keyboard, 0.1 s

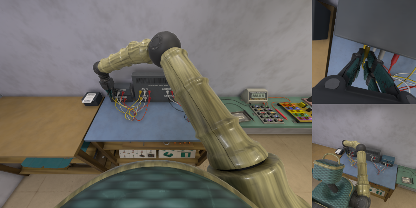R -351 549 636, 0 100 6, 100 0 0, 11. Base. Head 0 46. Camera 679, 0 72 70, 100 0 0

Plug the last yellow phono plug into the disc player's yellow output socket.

> w5 i1 x11
